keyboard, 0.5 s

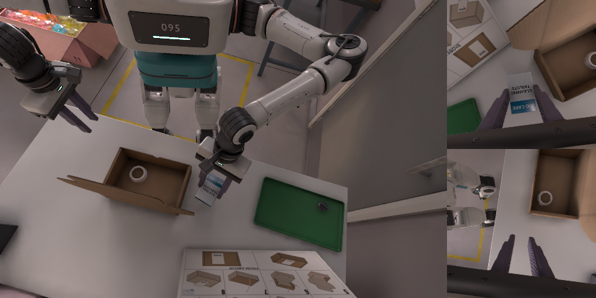R -316 585 321, 13 99 -2, -24 1 -97, 30. L 41 636 155, -14 95 -28, -86 2 51, 54. Base. Camera 1548, 11 91 40, 99 -12 0

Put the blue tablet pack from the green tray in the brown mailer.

L> a128 f6 w15 i2 q14 x3
